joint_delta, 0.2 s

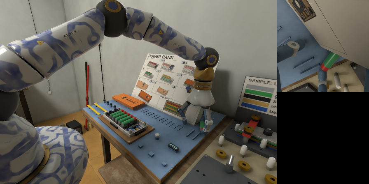R joints -16 57 -42 73 38 63 23, 629 -75 887, 1 -1 -100, 61 -79 2, 72, tips 0 -43 145, 39 21 145, -39 22 145. Torso joints 531. Base. Camera 197 -349 1184, 48 81 -33, 86 -51 -1

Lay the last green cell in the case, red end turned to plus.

R500499499500499502501485t500500499i496500499m505500500 B500500500
